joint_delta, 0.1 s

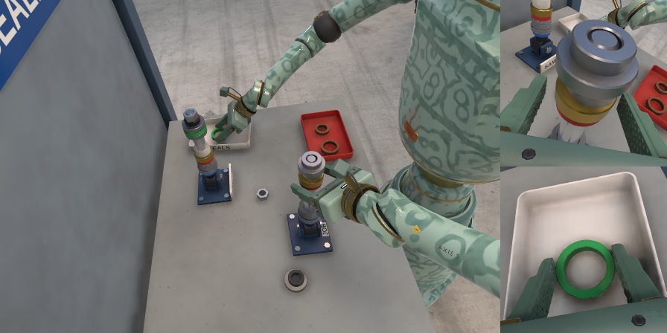R joints 46 37 -63 73 21 -47 -102, 634 -299 781, 74 -8 -67, -11 -99 -1, 56. L joints 103 64 -127 126 114 3 138, 436 124 995, 40 -81 -42, -90 -44 0, 72. Torso joints 341. Base. Camera 564 537 1562, -1 -65 -76, -98 15 -12

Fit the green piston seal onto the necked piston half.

R500500500499500500500490 L547498473511527497497500 B500500500
